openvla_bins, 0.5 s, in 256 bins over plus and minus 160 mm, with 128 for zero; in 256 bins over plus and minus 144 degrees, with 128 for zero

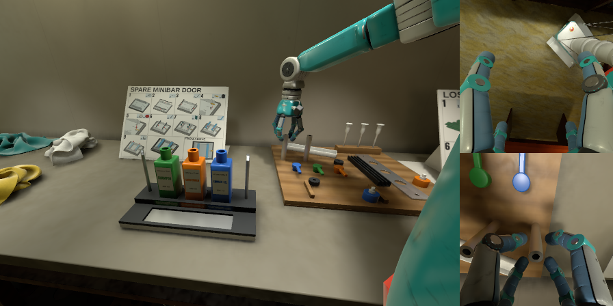R 197 -59 637, -1 92 40, -69 -30 66, 36, tips 0 -25 123, 24 0 123, 0 24 123, -25 0 123. L -403 -64 -156, 0 92 39, 70 -28 66, 126, tips 0 73 123, 73 0 123, 0 -73 123, -73 0 123. Base. Head -46 23. Camera 1104, 0 -92 -39

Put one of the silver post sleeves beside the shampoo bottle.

128 128 128 128 128 128 42 128 136 128 121 128 128 128 122 128 136 128 128 128 128 128 128 128 128 255 128 128 128 128 128 128 128 128 128 128 128 128 128 128 128 128 128
